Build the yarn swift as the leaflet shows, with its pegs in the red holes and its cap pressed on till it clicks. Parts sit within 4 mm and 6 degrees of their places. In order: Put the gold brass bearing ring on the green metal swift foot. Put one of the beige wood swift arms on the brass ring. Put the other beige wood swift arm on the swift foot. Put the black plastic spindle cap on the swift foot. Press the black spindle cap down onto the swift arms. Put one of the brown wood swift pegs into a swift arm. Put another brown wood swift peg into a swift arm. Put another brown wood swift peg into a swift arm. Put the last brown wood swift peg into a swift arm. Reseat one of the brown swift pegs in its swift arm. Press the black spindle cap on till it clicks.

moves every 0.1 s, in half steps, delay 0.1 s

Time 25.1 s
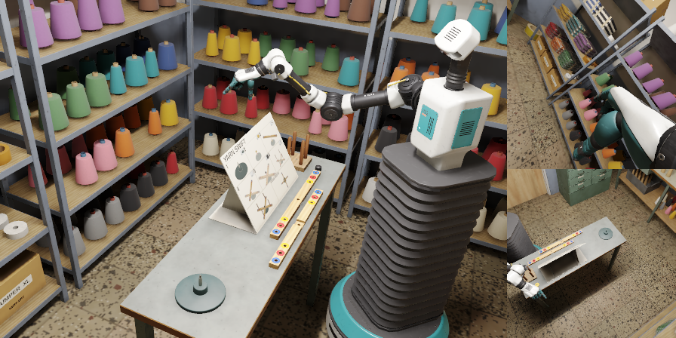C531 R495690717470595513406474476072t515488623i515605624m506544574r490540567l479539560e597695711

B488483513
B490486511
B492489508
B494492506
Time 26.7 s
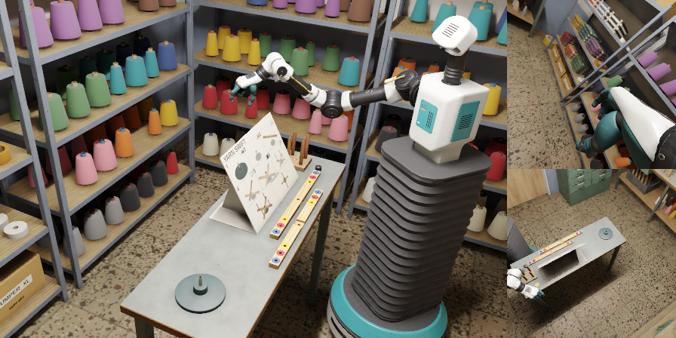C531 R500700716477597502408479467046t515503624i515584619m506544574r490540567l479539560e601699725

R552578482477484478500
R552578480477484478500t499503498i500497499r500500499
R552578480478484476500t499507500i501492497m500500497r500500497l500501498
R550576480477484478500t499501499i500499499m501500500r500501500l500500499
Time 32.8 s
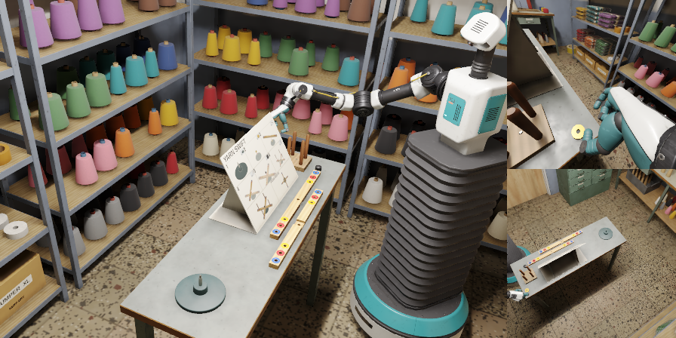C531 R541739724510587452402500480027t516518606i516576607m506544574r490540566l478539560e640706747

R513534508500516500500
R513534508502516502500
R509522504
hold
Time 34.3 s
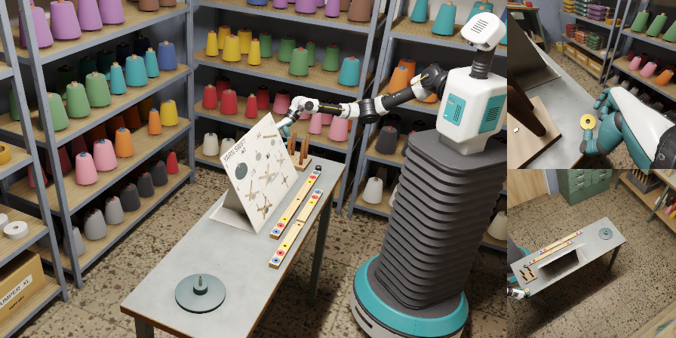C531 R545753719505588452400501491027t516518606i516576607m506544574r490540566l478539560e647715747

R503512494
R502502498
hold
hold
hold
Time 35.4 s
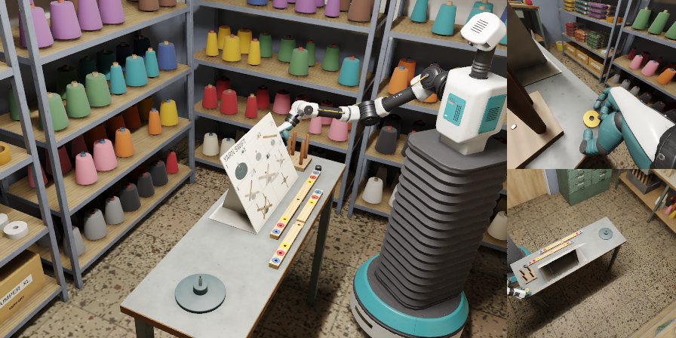C531 R545757719505588452400501491027t516518606i516576607m506544574r490540566l478539560e648716745

R504504499
R502496498
hold
Ri500500501
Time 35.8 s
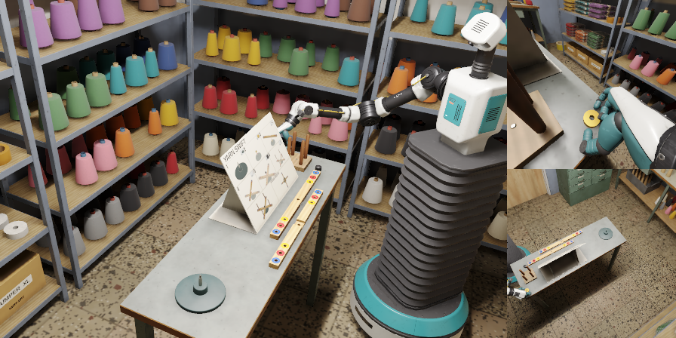C531 R545758719505588452400501491027t516518606i516576607m506544574r490540566l478539560e648716745

hold
R504496499
hold
Rt500501500i500498500
Rt500505500i500495500
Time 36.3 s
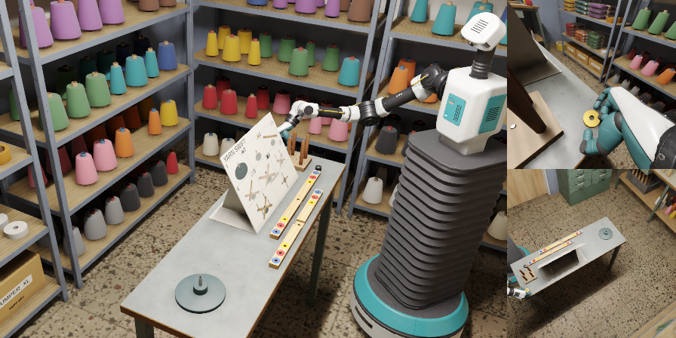C531 R545758719505588452400500491027t516518606i516576608m506544574r490540566l478539560e648716745

R504498499498498500500
Ri501495500
R502496500i501495500
Rt500501500i500495500
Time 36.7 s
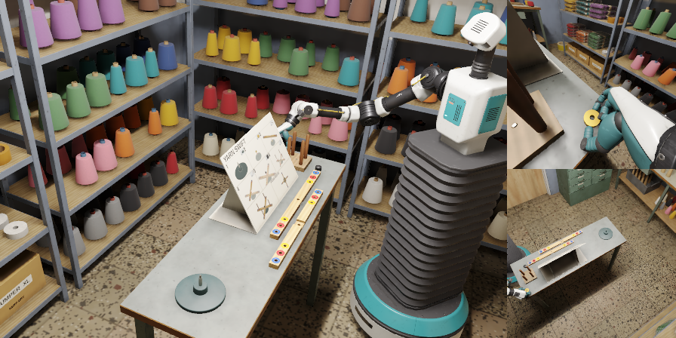C531 R545758718505587451400501490019t517522606i517570608m506544574r490540566l478539560e647716745

Rt500498500i500499500
Rt500501499i500498499m500500499r500500499l501500499
R504492499t500504499i501496498m500500497r500500497l501500497
R504486499502502502500t500505499
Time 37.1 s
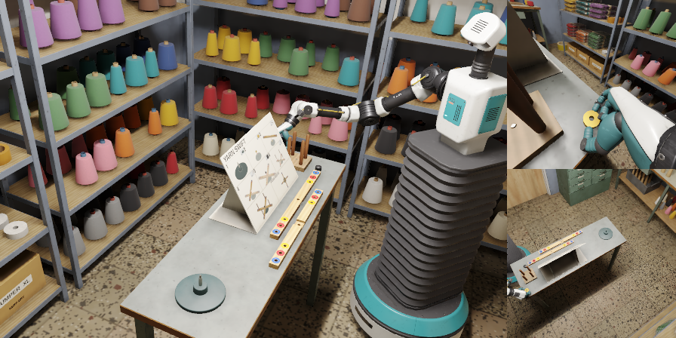C531 R545758719505587451400501490019t517522606i517567607m506544573r490540565l479539559e647716745

R502478498t500505499i501494498m500500497r500500497l501500497
R502474498m500500497r500500497
R502464498i501493498m500500497r500500497l500500498
R502454498m500500497r500500497l500500498
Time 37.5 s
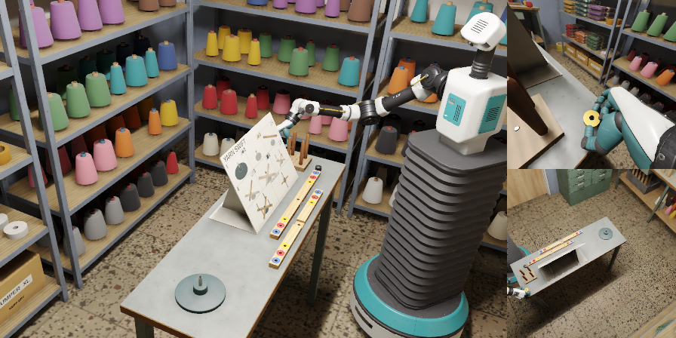C531 R545754719504588452400500491017t517524606i517568608m506544569r490540561l479539555e648716746

R503434492500504500500m500500497r500500497l500500498
R504412487500508500500
R504396478500512500500m500500497r500501498l500501498
R503388472498516500500
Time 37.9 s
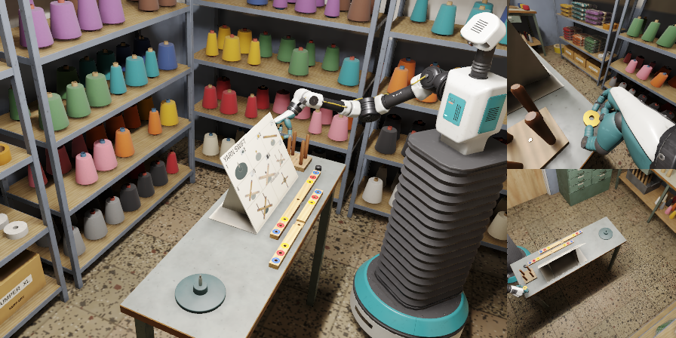C531 R545739717502588452400500495016t517524606i517568608m507544566r491540558l479539553e648714749

R503384470498518500500
R503386472500518500500m500501498r499501499l500501499
R503386472500518500500
R503386470500518500500
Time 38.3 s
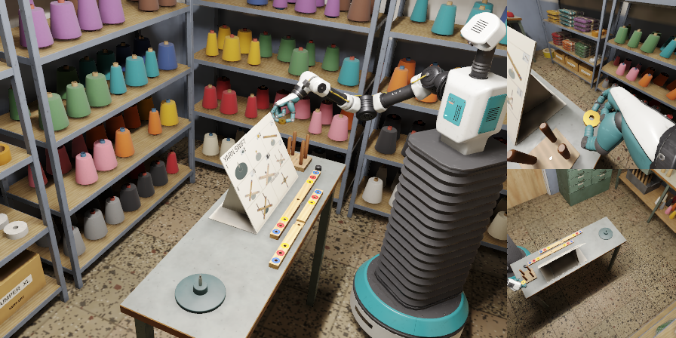C531 R545716711496587451400500509017t517524607i517568608m507545563r490541557l478541551e644711747

R503386470498518498500r500502499l500501499
R503384470498516498500
R505386470500516500500
R505392472500516500500
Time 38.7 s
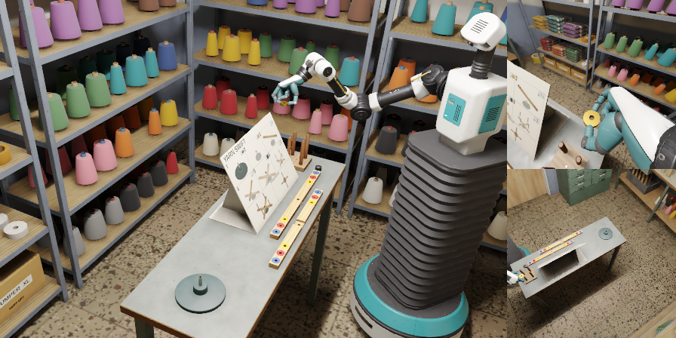C531 R544692705490587451402501522017t517524607i517568608m507545562r490543556l478542550e634705736

R504408476500514500500
R503432482500510500500
R504460489500506500500
R503482496
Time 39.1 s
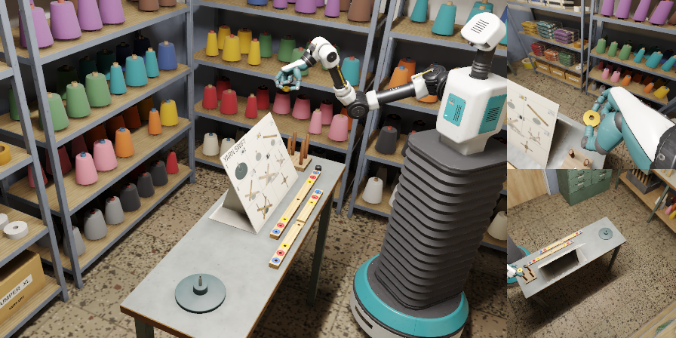C531 R545675701486587452405501531017t517524607i517568608m507545562r490543556l478542550e625696721

hold
hold
hold
B501500501
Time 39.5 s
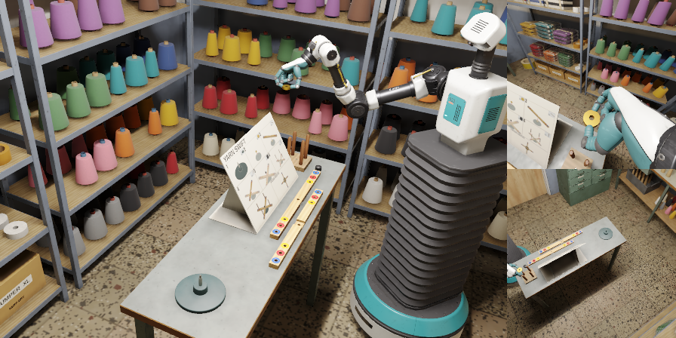C531 R544675701486587452405501531017t517524607i517568608m507545562r490543556l478542550e625696721

B505502503
B509503505
B513505507
B518506510
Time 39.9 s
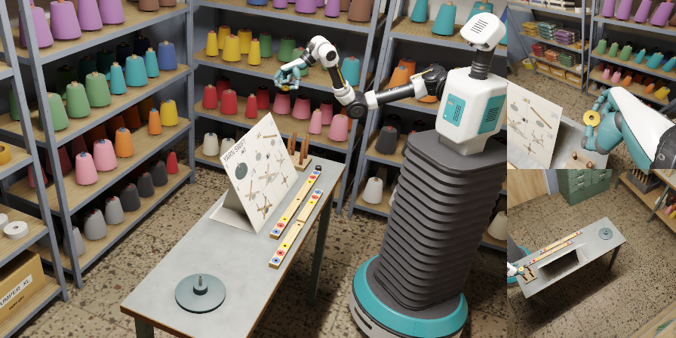C531 R543674697486587452405501530017t517524607i517568608m507545562r490543556l478542550e623696719

B522508512
B525510515
B528511516
B532511518
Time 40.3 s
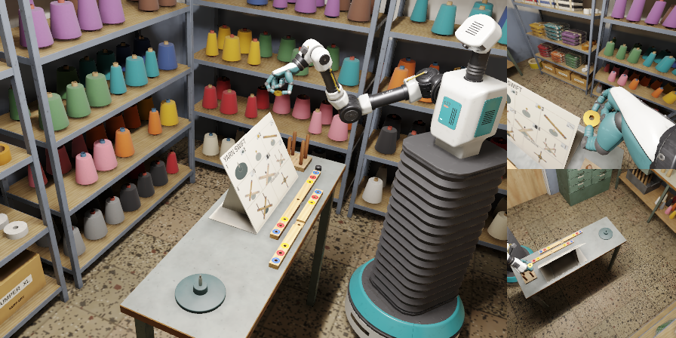C531 R534675682488587452404501526017t517524607i517568608m507545562r490543556l478542550e615696708

B536513520
B538515522
B540516524
B543516525
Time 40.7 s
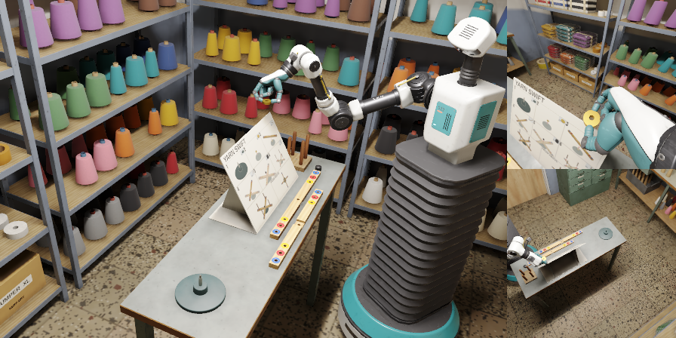C531 R520675654492587451402501519017t517524607i517568608m507545562r490543556l478542550e598696684

B545517526
B547518527
B548518528
B548518528
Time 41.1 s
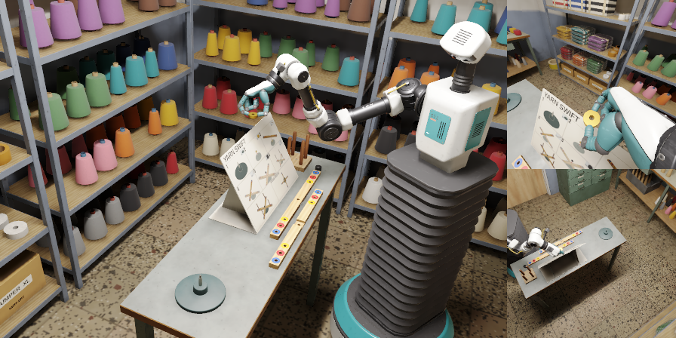C531 R509675626495587450401501512017t517524607i517568608m507545562r490543556l478542550e586696665

B549519528
B549519528
B548518528
B547518528
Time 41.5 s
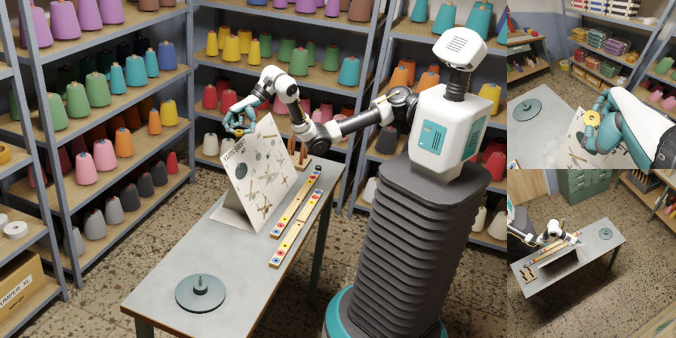C531 R498675590499587450400501503017t517524607i517568608m507545562r490543556l478542550e572696636

R505494503 B547518528
B546518527
B545517525
B543516524
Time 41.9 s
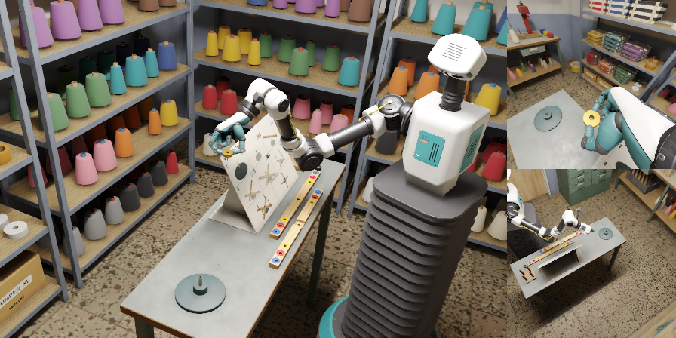C531 R491675556504587450400501495017t517524607i517568608m507545562r490543556l478542550e560696607

B539515523
B537514522
B534512520
B532511518
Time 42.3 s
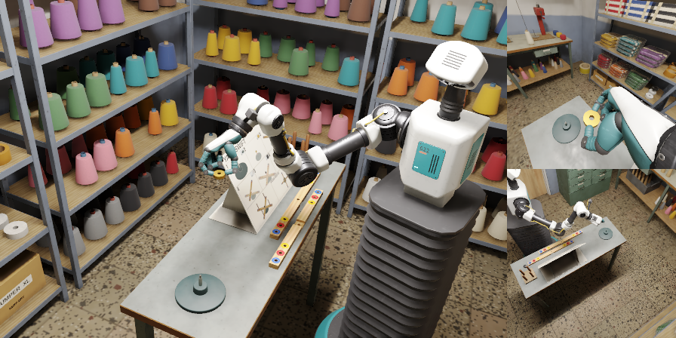C531 R487675526507587451401501488017t517524607i517568608m507545562r490543556l478542550e552696582

B528510516
B525509514
B521508512
B517507510
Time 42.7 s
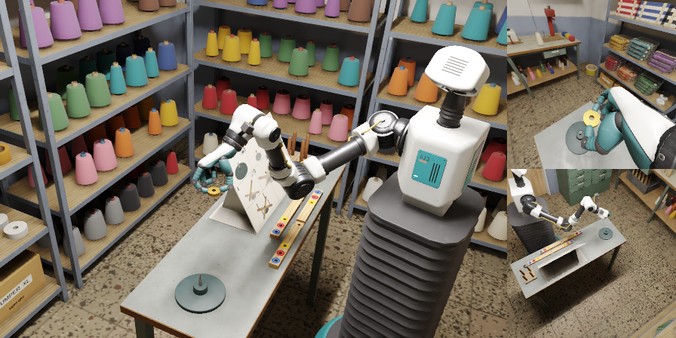C531 R485675506509587451401501483017t517524607i517568608m507545562r490543556l478542550e547696564

B512505507
B508503505
B504501502
hold
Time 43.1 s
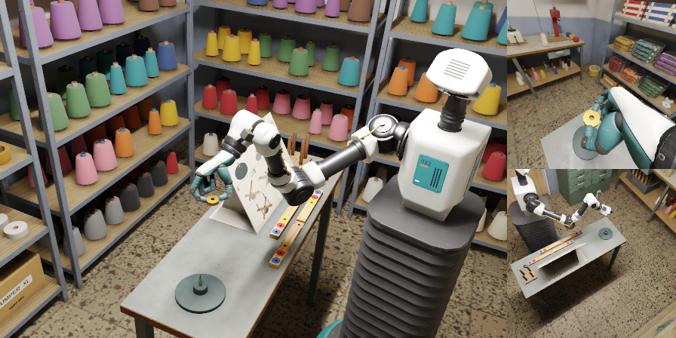C531 R485675497510587451402501481017t517524607i517568608m507545562r490543556l478542550e546696555

hold
hold
hold
hold
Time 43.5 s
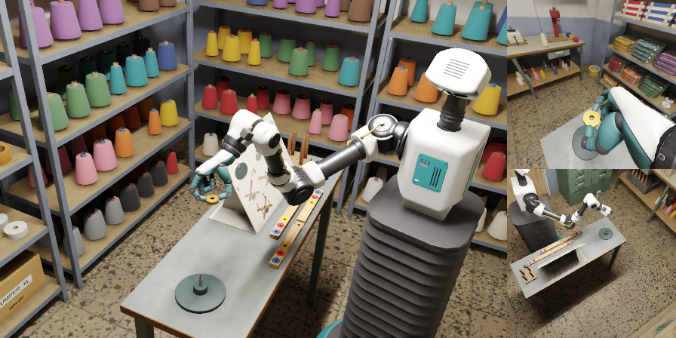C531 R485674498510587451402501481017t517524607i517568608m507545562r490543556l478542550e546696555

Rt501503499
hold
hold
R502512501500504500500
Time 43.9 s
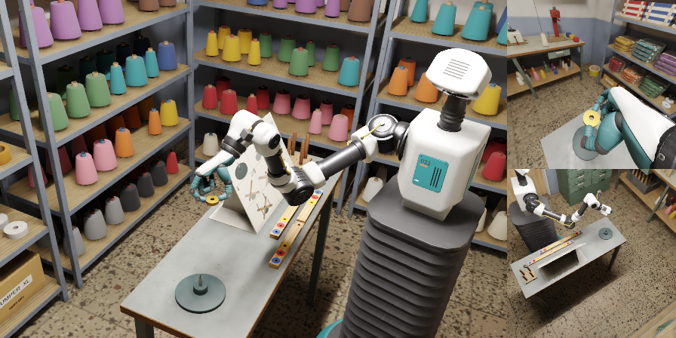C531 R485675498510587451402501481017t517524607i517568608m507545562r490543556l478542550e546696555

R498532499500510500500
R495558496500518500500
R494576498502524501500
R493592497502528501500
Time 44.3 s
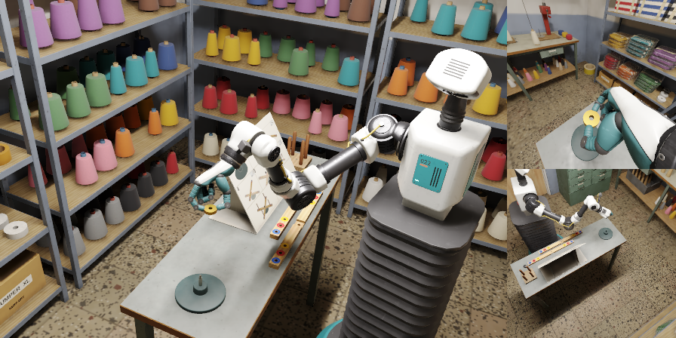C531 R483684498506587451400502491017t517524607i517568608m507545562r490543556l478542550e548701556

R491596498500528503500
R491600498500530500500
R490602497500530500500
R490600497502530501500
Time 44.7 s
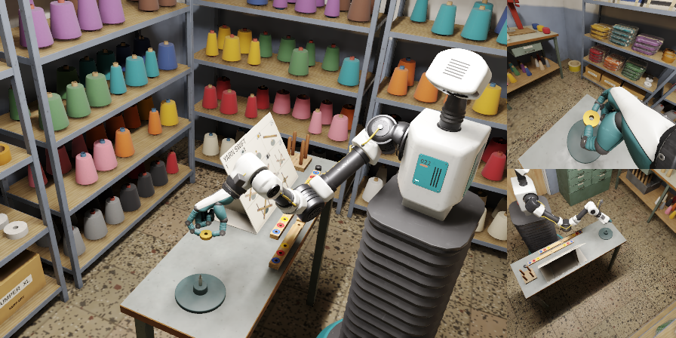C531 R480706497495587451401501512017t517524607i517568608m507545562r490543556l478542550e556713557

R490598497502530501500
R491596495502530501500
R493588497502526501500
R494570498500520503500
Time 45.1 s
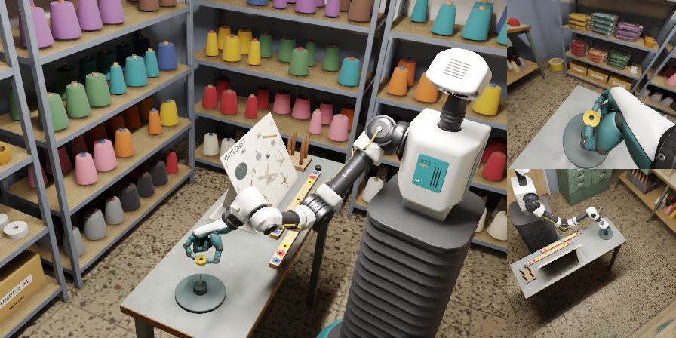C531 R477728496484588454406501533017t517524607i517568608m507545562r490543556l478542550e565720555

R496548499499516502500
R500522500
hold
hold
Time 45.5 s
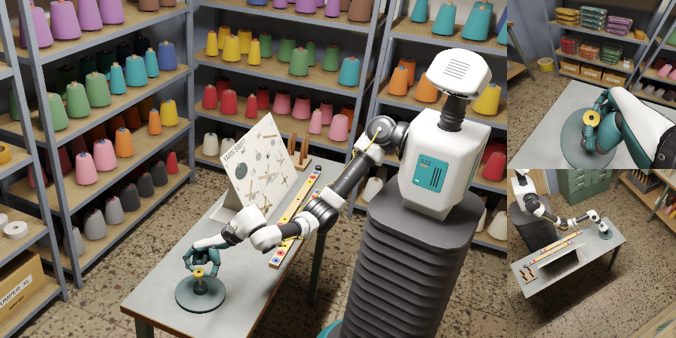C531 R476737496480587456409500542017t517524607i517568608m507545562r490543556l478542550e568723554

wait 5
R503498503
R503502503
R503506505497500500500
R505506507
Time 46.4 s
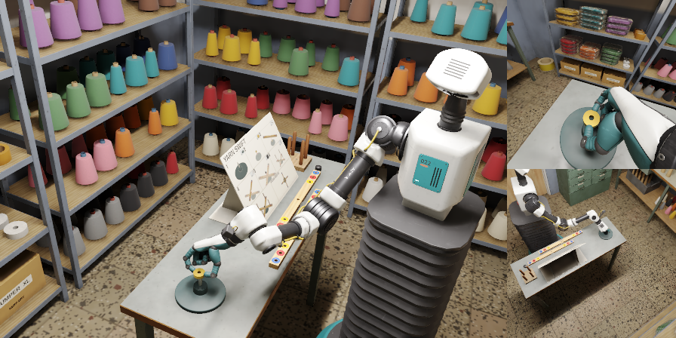C531 R476738496480587455409500542017t517524607i517568608m507545562r490543556l478542550e569723554

R506506505
R504506501
R504508501
R503508500
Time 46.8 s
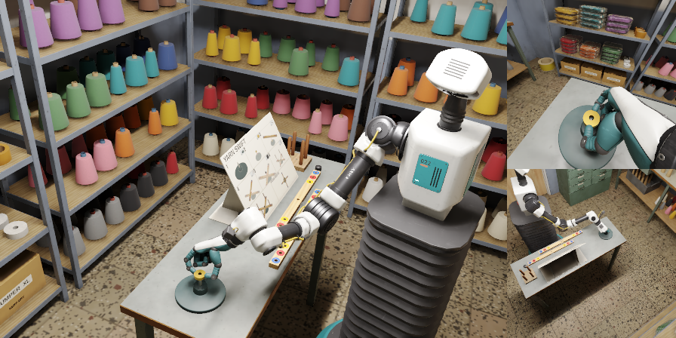C531 R476740497480587455409501542017t517524607i517568608m507545562r490543556l478542550e569724556

R503508500
R503508500
R503508503
R502492501
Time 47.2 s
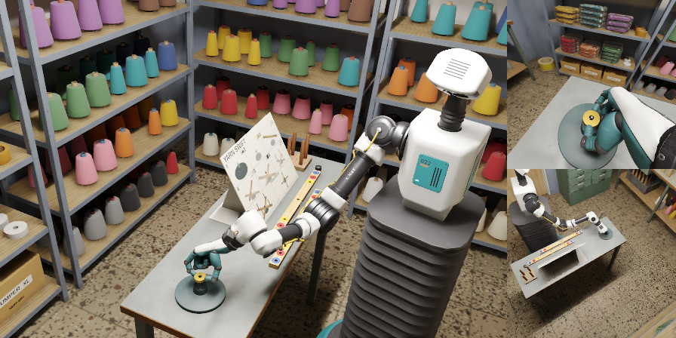C531 R476743497480587455409501542017t518524607i517567608m507545562r490543556l478542550e570725556

hold
hold
hold
hold
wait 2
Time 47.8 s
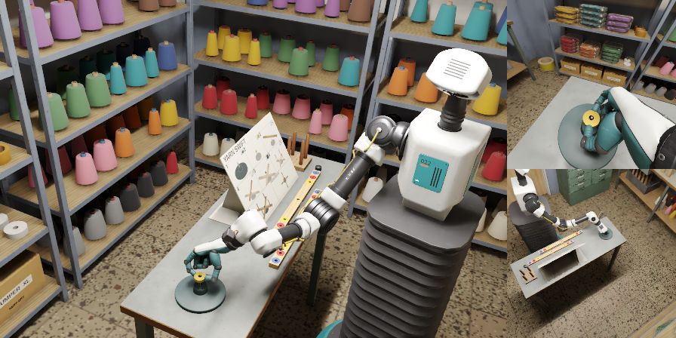C531 R476742497480587455409501542017t518524607i517567608m507545562r490543556l478542550e570725556

R503496503497500500500
hold
R504502501
R503506500
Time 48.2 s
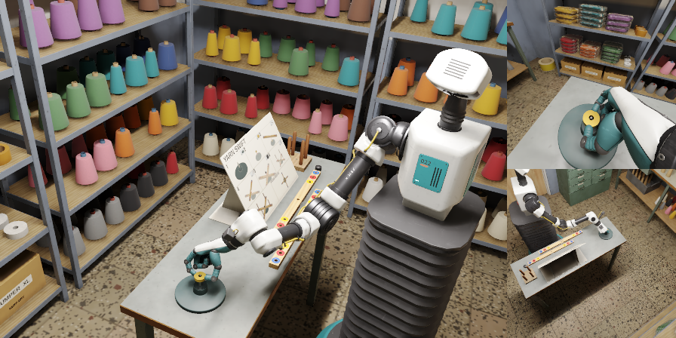C531 R476742497480586454409501542017t518524607i517567608m507545562r490543556l478542550e570725557

R503510500t498504499i501493497
R503506500
R503506503
R502506501
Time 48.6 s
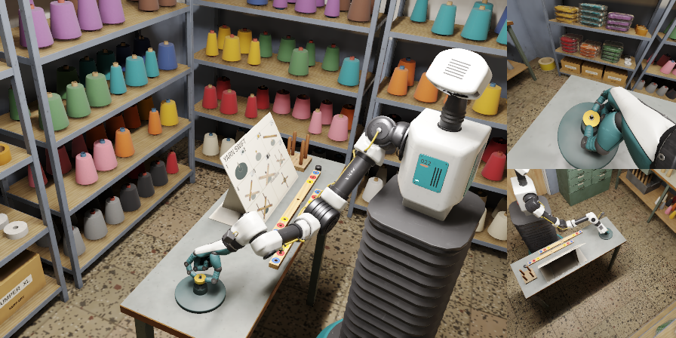C531 R476744497480586454409501542017t516524607i517567608m507545562r490543556l478542550e570725557

R502508501
R503506500
R504506501
R503506500
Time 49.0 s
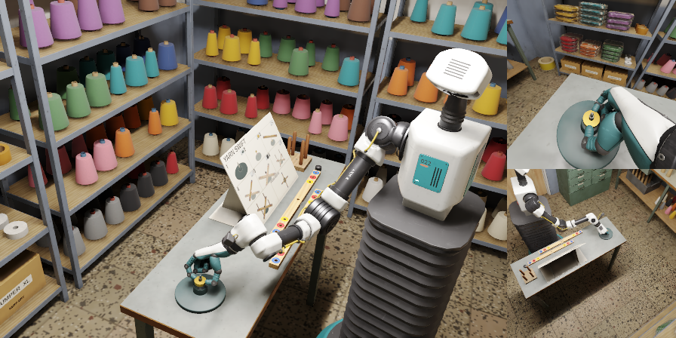C531 R476746497480586454409501542017t516524607i517567608m507545562r490543556l478542550e571726557

R503508500
R503506500
R503506503
R503506503t501504498
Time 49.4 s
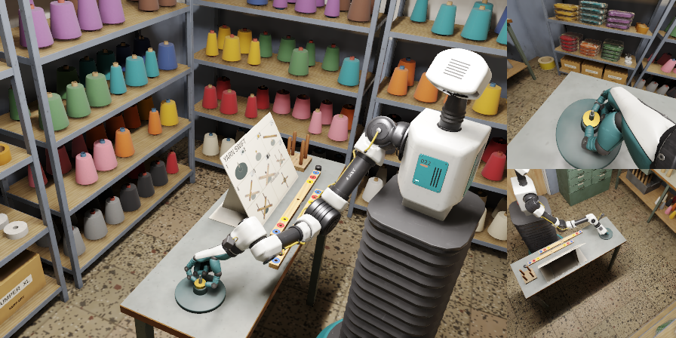C531 R476748497480586453409501542017t516524607i517567608m507545562r490543556l478542550e571726558

R503496500
hold
hold
hold
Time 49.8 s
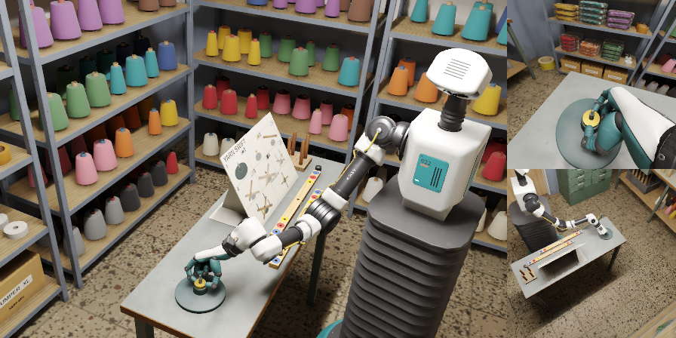C531 R476749497480586454409501542017t517524607i517567608m507545562r490543556l478542550e571726557

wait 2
Rt500503499i501495498
Rt500501500i500498500
Rt500499500i500501500
Rt500496500i500503500
R502496501t499494501i499505499
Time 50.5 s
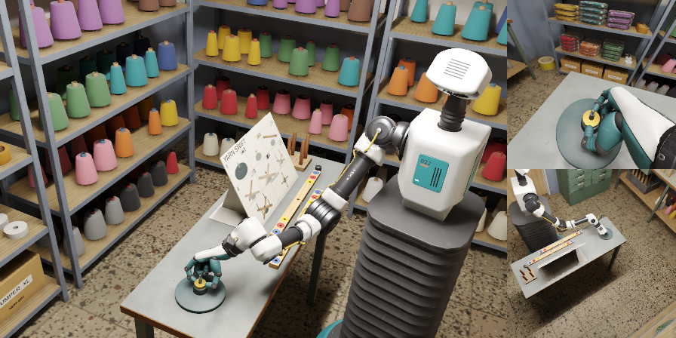C531 R476748497480586453409501542017t516524607i517568608m507545562r490543556l478542550e571726557

Rt499493500i499508499m500499505r500498504l500498504
Rt500497499i499506499m500499506r500499504l500499503
Ri500503500m500500506r500498507l501498505
R504494501t500501499m500500506l501499502
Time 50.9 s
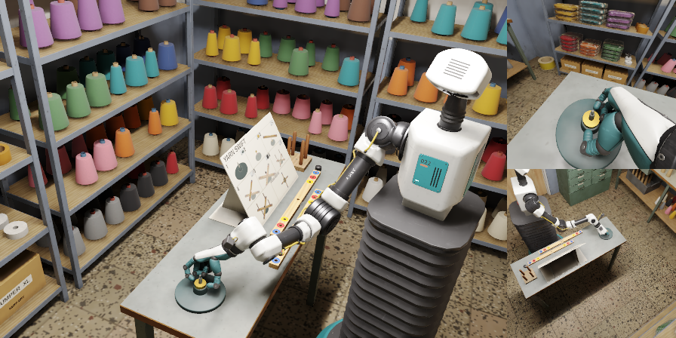C531 R476748497480586453409501542028t516517607i516576607m507544567r490541559l478541553e571726557

R504480501t500501500m500500505r500500504l500500502
R503464500i500499500m500499504r500500502l500500502
R503438503m500500502r500500502
R511424506l500500502
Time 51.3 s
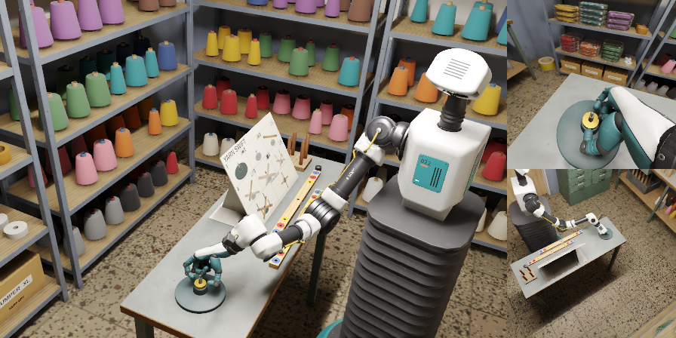C531 R476744497480586454409501542026t516518607i516576607m507543574r490541564l478540557e570725557

R539432519r500500501l500500502
R570454534
R589466543
R590470544501498498500
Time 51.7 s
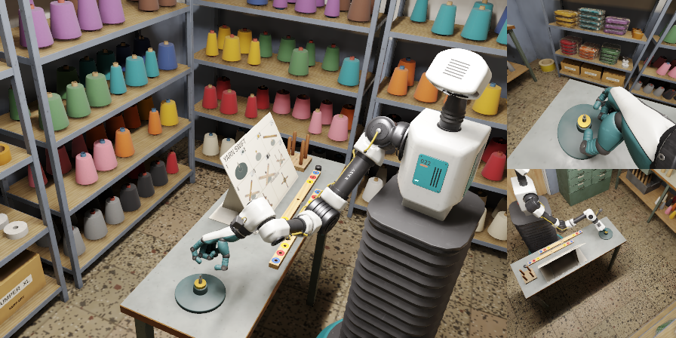C531 R484733501480586453409501542026t516518607i516575607m507544574r490540566l478540559e572728560

R589474543
R581476537501498498500
R566480530
R546486522
